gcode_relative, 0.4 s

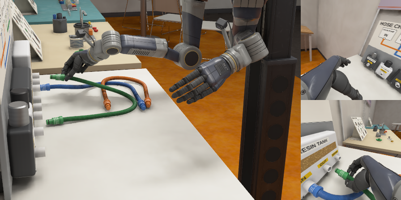R 569 -264 82, 63 0 -78, 11 -99 9, 16, tips 14 27 125, 23 61 124, 6 55 126, -9 41 62, -21 39 56. L 311 314 207, 76 -33 -56, -47 -87 -13, 96, tips 15 12 123, 21 -106 124, 4 -106 125, -13 -107 122, -28 -104 102. Base. Camera 675 1472 609, -23 -91 -34, -97 24 0

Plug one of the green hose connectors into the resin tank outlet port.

T1 G91 G1 X23.4 Y-2.1 Z-8.6 A0.2 B2.2 C-0.3 S1.1
